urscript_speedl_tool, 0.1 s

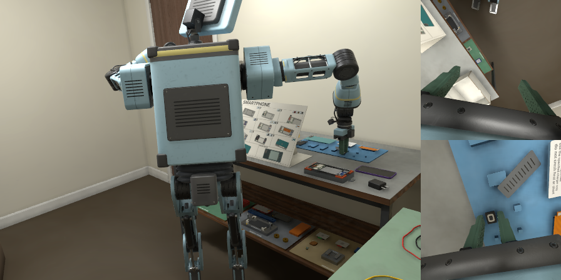R 602 588 1583, 0 100 2, 76 -1 65, 25. L -210 249 1816, 0 100 0, -100 0 4, 110. Base. Camera 613, -2 29 96, 100 9 0

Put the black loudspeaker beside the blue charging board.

speedl(in_tool([0.000, 0.000, 0.000, 0.00, 0.00, 0.00]), a=5) # right
rq_move(225) # right
speedl(in_tool([0.000, 0.000, 0.000, 0.00, 0.00, 0.00]), a=5) # left
rq_move(0) # left
set_base([0.000, 0.000, 0.00])
